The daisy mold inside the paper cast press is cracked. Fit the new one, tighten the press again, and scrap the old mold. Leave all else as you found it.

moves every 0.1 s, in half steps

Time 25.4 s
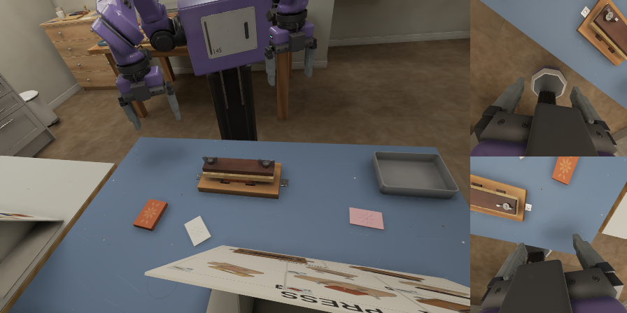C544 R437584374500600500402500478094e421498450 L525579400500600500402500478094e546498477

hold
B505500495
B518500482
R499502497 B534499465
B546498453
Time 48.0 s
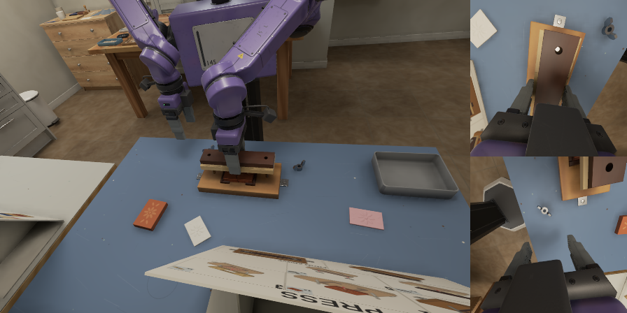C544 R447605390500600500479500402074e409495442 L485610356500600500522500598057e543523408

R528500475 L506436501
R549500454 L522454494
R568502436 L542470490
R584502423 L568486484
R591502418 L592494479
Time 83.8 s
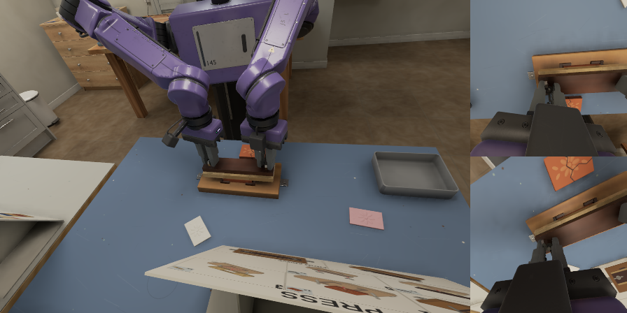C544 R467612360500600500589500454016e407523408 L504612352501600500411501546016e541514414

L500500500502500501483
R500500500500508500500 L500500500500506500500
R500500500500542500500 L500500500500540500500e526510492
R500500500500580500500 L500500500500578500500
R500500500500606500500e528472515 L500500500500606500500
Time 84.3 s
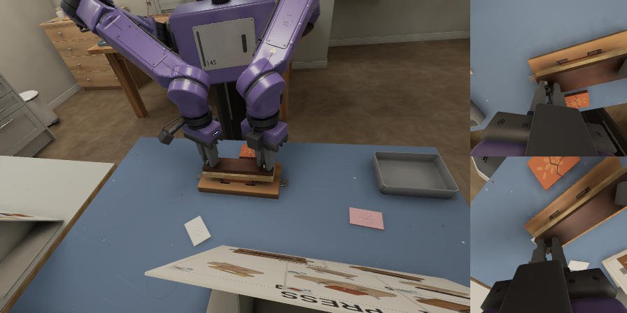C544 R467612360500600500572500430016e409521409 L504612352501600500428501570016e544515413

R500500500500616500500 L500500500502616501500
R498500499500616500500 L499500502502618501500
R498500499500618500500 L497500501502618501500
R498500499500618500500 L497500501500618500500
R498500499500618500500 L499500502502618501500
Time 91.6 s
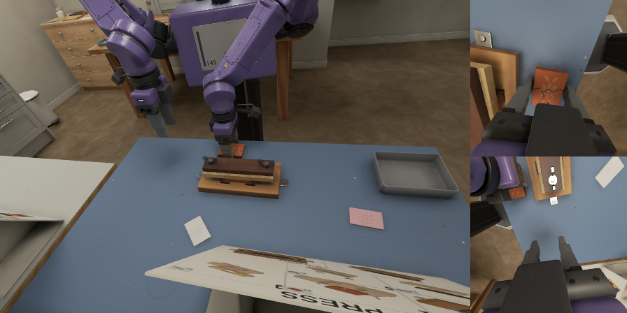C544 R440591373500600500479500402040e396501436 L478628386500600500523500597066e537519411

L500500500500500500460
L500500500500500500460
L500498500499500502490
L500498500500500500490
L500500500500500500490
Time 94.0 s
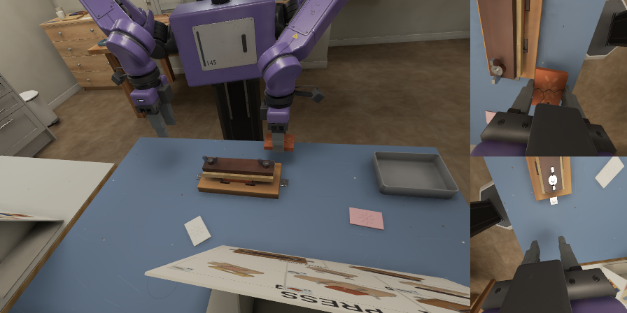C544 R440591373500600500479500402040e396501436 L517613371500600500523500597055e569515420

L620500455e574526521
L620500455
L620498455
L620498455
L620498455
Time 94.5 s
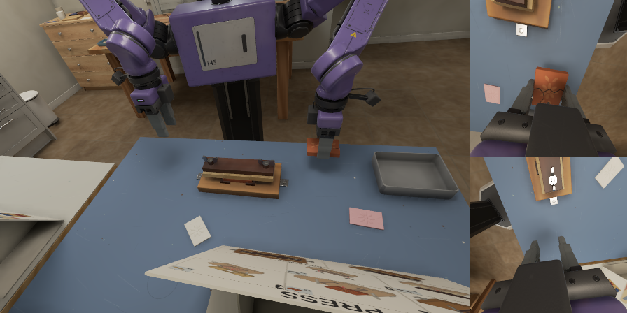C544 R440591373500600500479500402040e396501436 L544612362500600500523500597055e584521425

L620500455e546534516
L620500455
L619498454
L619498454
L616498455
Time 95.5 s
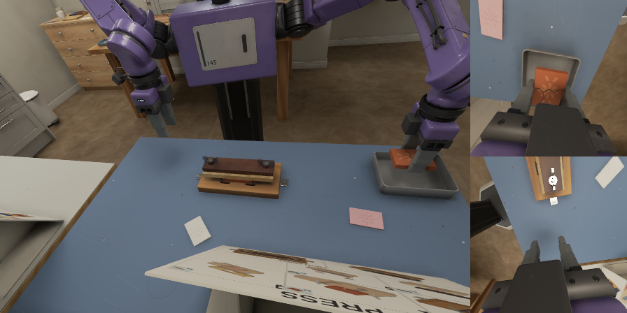C544 R441591373500600500479500402040e396501436 L589613345500600500523500597055e594533426

L519512491
hold
hold
hold
hold
hold
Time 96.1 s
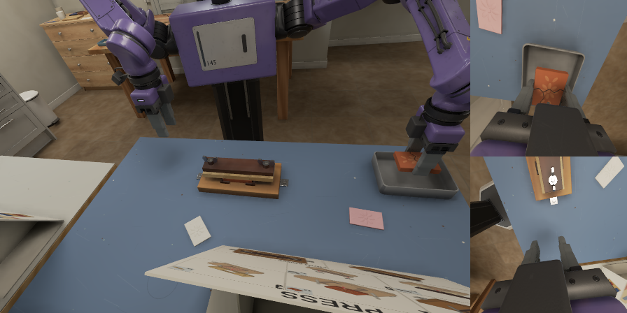C544 R440591373500600500479500402040e396501436 L590615345500600500523500597055e594535425

L500512500e506512501
L500528500e504516495
L502546501e503522493
L503554499
L503548499
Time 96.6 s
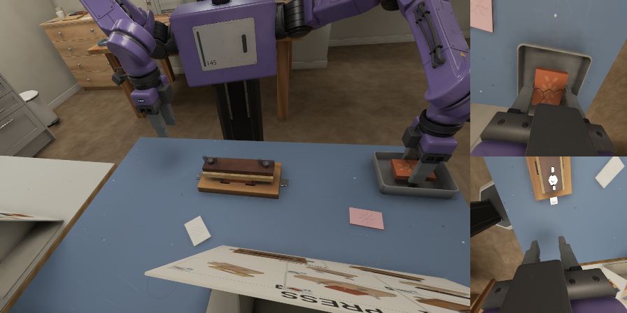C544 R441591373500600500479500402040e396501436 L591623345500600501523499597055e594538423

L500538500
L500520500
hold
hold
hold
L500500500500500500510
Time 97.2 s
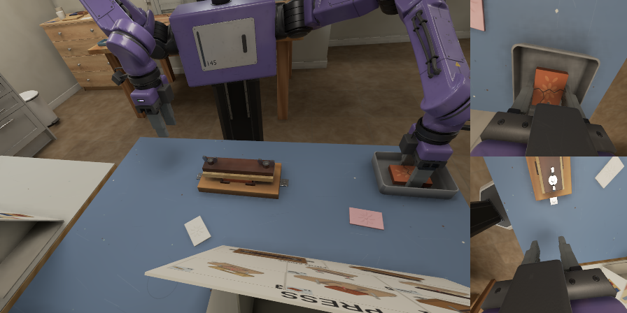C544 R441591373500600500479500402040e396501436 L591627344500600500523500597055e594540422

hold
hold
hold
L499490502
L499474502
L500448500
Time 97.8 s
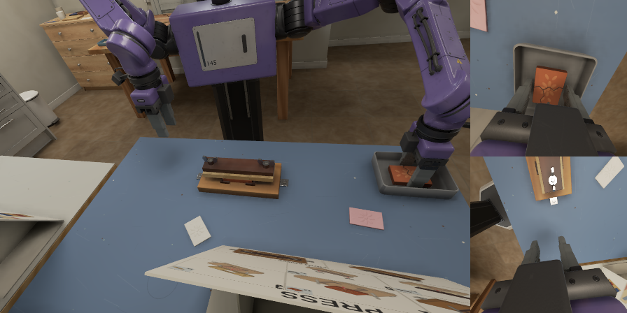C544 R441591373500600500479500402040e396501436 L591624345500600500523500597065e594539423

L500420500
L500400500
L499392502500500500500
L499402502
L499422502e499478513
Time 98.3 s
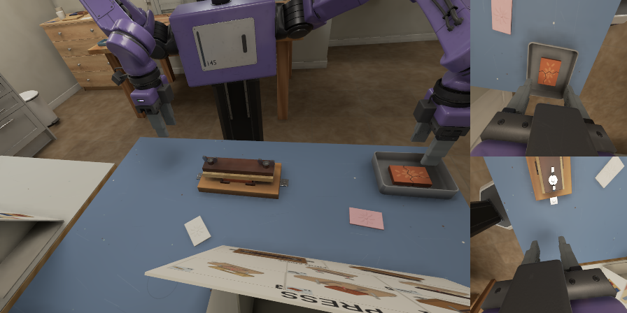C544 R440591374500600500479500402040e396501436 L591603345500600499523500597065e594531427

L500448500
hold
hold
hold
hold
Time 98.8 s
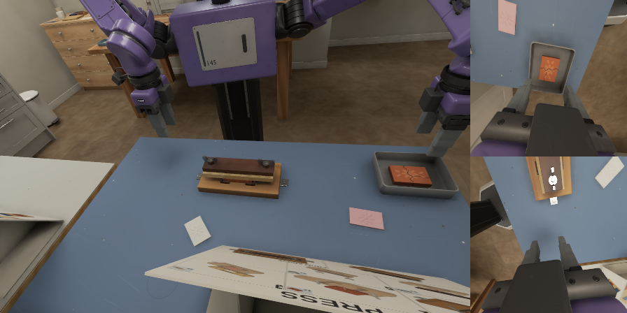C544 R441591373500600500479500402040e396501436 L591598345500600500523500597065e593530428

hold
hold
hold
hold
hold
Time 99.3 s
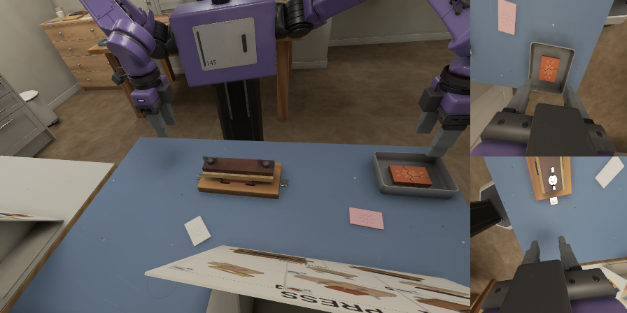C544 R441591373500600500479500402040e396501436 L591598345500600500523500597065e593530428

hold
hold
hold
L500498500
done
